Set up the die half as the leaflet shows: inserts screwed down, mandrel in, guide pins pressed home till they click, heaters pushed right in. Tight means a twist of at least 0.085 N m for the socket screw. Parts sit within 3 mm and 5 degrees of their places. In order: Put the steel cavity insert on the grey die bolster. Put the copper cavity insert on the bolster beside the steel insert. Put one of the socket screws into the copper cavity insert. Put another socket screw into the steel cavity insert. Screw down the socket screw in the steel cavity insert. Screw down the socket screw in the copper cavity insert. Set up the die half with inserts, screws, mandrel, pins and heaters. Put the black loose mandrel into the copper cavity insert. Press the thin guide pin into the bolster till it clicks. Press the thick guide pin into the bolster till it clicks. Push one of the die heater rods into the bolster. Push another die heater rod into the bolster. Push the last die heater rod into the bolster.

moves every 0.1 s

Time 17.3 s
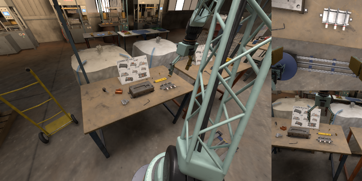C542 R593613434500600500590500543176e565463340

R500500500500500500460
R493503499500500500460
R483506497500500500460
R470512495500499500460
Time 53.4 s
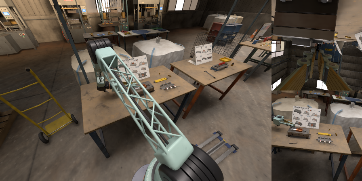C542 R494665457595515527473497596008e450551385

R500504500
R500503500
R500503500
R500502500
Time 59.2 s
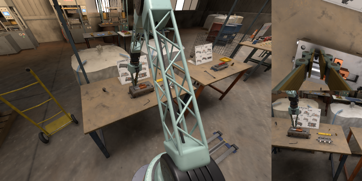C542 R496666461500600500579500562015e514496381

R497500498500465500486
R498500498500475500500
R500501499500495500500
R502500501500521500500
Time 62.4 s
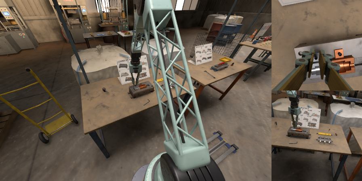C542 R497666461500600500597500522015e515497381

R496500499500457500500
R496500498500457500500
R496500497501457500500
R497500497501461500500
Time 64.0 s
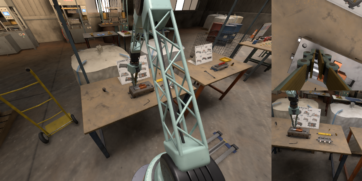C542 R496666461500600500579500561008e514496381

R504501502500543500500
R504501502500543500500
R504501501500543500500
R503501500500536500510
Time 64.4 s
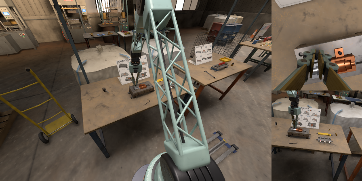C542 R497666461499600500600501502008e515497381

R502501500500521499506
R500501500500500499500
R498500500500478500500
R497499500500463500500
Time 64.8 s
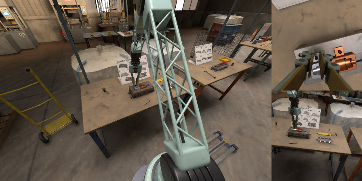C542 R497666461500600500599500512015e515497381

R496499499500458500500
R496500499500457500500
R497500498501457500500
R497500497501458500500
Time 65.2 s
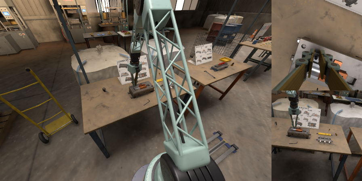C542 R496666460500600500573500568015e514496381

R497500497500466500486
R499500499500482500500
R500501501500503500500
R502500502500524500500
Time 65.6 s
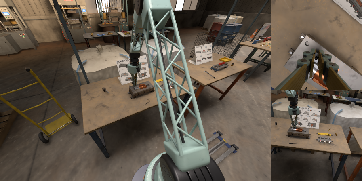C542 R495666460500600500562500579008e514496380

R503500502500538500500
R504500502500543500500
R504500502500543500500
R504500501500543500500
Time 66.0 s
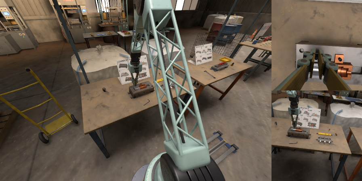C542 R497666461499600500596501528008e515496381

R504500500500543499510
R503500500500532499506
R502500500500515500500
R500500500500493500500
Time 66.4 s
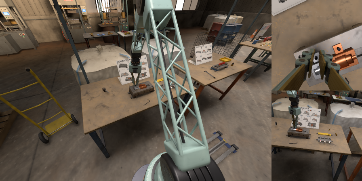C542 R498666461500600500600501492015e515496381

R497500500500473500500
R496500500500461499500
R496500499500457499500
R496500498500457500500
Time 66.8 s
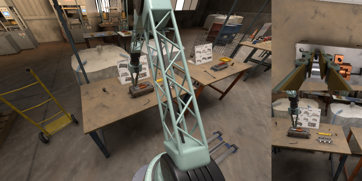C542 R496666461500600500589500546015e514496381

R496500498500457500500
R497500497500458500486
R498500498500470500500
hold
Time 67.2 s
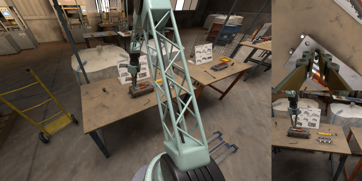C542 R495666460500600500555500583009e514496380

R501500501500510500500
R502500502500529500500
R503500502500540500500
R504500502500543500500
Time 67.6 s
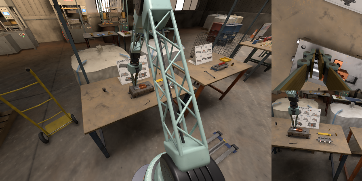C542 R496666461500600500585500553008e514496381

R504500502500543500500
R504500501500543500500
R504500500500541500510
R503500500500528499506
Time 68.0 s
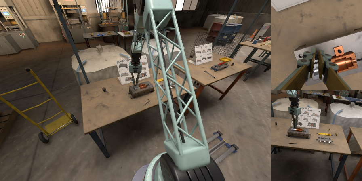C542 R497666461499600500600501495009e515496381

R501500500500510499500
R498500500500486499500
R497500500500468500500
R496500499500458500500
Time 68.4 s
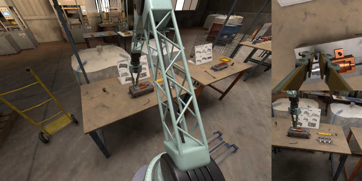C542 R497666461500600500598500521014e515497381

R496500499500457500500
R496500498500457500500
R497500498500457500500
R497500497500460500500
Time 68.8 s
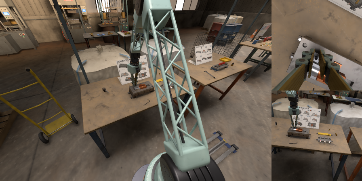C542 R495666460500600500566500575014e514496381

R498499498500475500500
hold
hold
hold
R500501500500501500486
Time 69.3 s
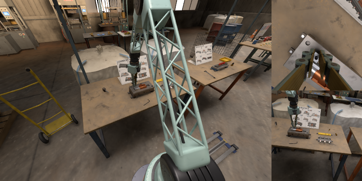C542 R495666460500600500555500584014e514496380

R500501500500503500500
R501500501500517500500
R503500502500533500500
R503500502500542500500
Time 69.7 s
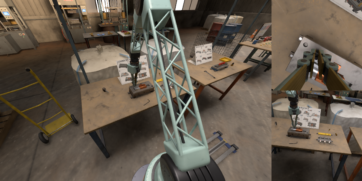C542 R495666460500600500573500568008e514496381

R504500502500543500500
R504500501500543500500
R504500501500543500500
R504500500500538499510
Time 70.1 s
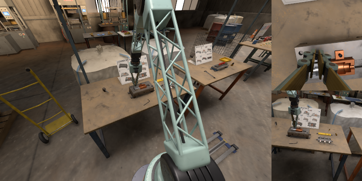C542 R497666461499600500599501511008e515496381

R502500500500522499506
R500500500500503499500
R498500500500480500500
R497501500500464500500
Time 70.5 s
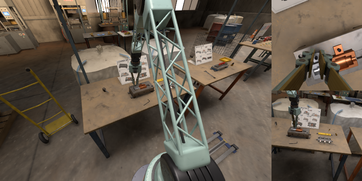C542 R497666461500600500600500503014e515496381

R496500499500458500500
R496499499500457500500
R496499498500457500500
R497500497500457500500
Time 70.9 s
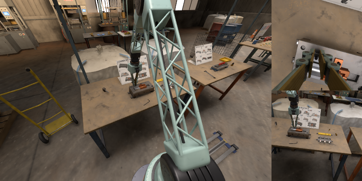C542 R496666461500600500579500561014e514496381

R497500497500464500486
R499500499500480500500
R500500500500501500500
R502501502500523500500
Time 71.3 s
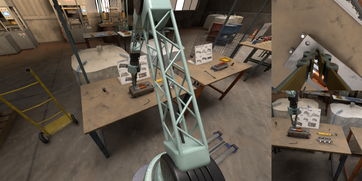C542 R495666460500600500557500582008e514496380

R502501502500537500500
R503501502500543500500
R504501502500543500500
R504501501500543500500
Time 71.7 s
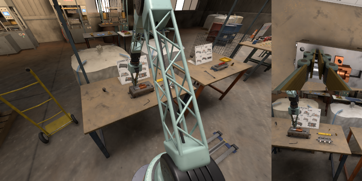C542 R496666461499600500593501537007e515497381

R504501501500543500500
R503501500500534499510
R502500500500517499506
R500500500500495499500
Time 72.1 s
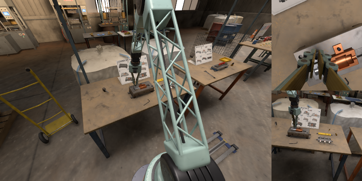C542 R498666461500600500600500491008e515496381

R498500500500474500500
R496501500500461500500
R496500499500457500500
R496500499500457500500
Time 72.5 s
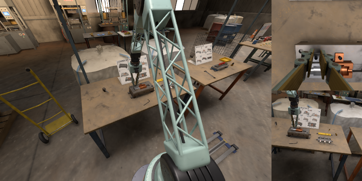C542 R496666461500600500593500538018e515497381

R496499498500457500500
R497500497500458500484
R498500498500469500500
R499500499500486500500
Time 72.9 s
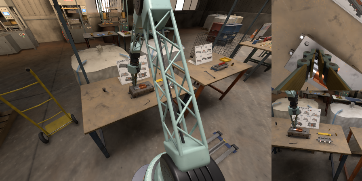C542 R495666460500600500557500582008e514496380

R500500501500508500500
R502500502500528500500
R503500503500540500500
R503500502500543500500
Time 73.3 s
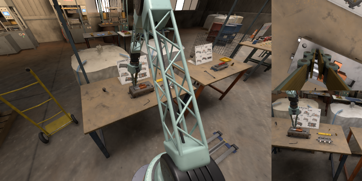C542 R496666461500600500580500560007e514497381

R504500502500542500500
R504500501500542500500
R504500501500542500510
R503500500500530499506
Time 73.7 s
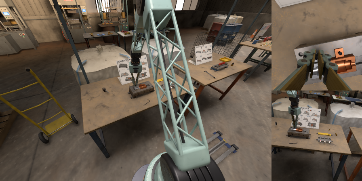C542 R497666461499600500600501502007e515497381

hold
R499500500500488499500
R497500500500469500500
R496500500500459500500
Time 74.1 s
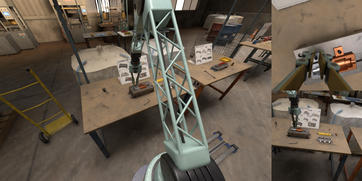C542 R497666461500600500599500512014e515497381

R496500499500457500500
R496500498500457500500
R496500497500457500500
R497500497500459500500
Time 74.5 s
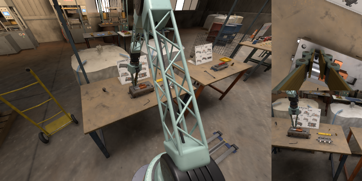C542 R495666460500600500573500568014e514497381

R498500498500473500500
hold
R500500500500499500500
hold
R500500500500500500486
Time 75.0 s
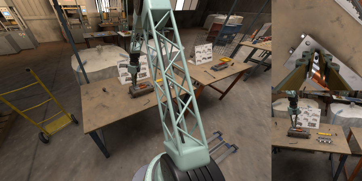C542 R495666460500600500555500584014e513496380

hold
R501500501500503500500
R501500501500516500500
R502500502500532500500
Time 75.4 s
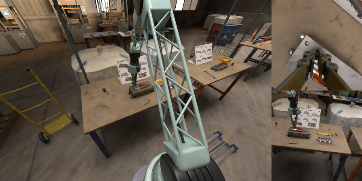C542 R495666460500600500562500578008e514496381

R503500502500541500500
R504500502500543500500
R504500501501542500500
R504500501500542499500
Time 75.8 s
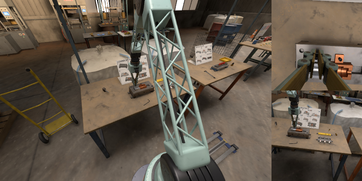C542 R497666461499600500596501528007e515497381

R504500500500539499510
R502500500500525499506
R501500500500505500500
R498500500500482500500
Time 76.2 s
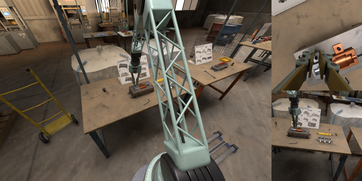C542 R498666461500600500600500492014e515496381

R497500500500465500500
R496500499500458499500
R496500499500457499500
R496500498500457500500
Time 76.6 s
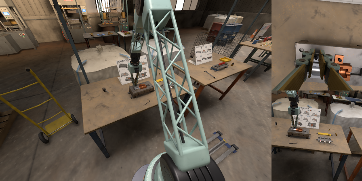C542 R496666461500600500589500546014e514497381

R497500497500457500500
R498500498500463500486
R498500499500479500500
R500500500500499500500
